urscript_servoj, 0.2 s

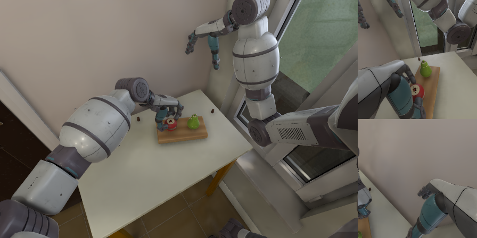R joints 42 20 15 130 25 -115 2, 593 -360 278, 0 0 -100, 100 0 0, 119, tips 21 -14 152, 30 130 154, 6 130 155. L joints 80 23 -80 96 86 -62 -17, 548 -148 73, -28 3 -96, -5 100 5, 28, tips 24 -25 134, 25 -91 135, 9 -56 78. Torso joints 488. Camera 229 197 723, 38 -47 -79, -72 -69 6
servoj([0.7267, 0.3410, 0.2588, 2.2700, 0.4383, -2.0076, 0.0338]) # right
rq_move(0) # right
set_thumb([0.021, -0.014, 0.152]) # right
set_index([0.030, 0.130, 0.154]) # right
set_middle([0.006, 0.130, 0.155]) # right
servoj([1.4032, 0.4038, -1.3952, 1.6776, 1.5078, -1.0740, -0.2999]) # left
rq_move(195) # left
set_thumb([0.024, -0.025, 0.134]) # left
set_index([0.025, -0.091, 0.135]) # left
set_middle([0.009, -0.056, 0.078]) # left
set_torso([0.488])

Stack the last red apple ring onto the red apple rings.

servoj([1.3930, 0.4022, -1.3981, 1.6685, 1.5009, -1.0660, -0.3102]) # left
rq_move(228) # left
set_thumb([0.024, -0.037, 0.130]) # left
set_index([0.027, -0.079, 0.131]) # left
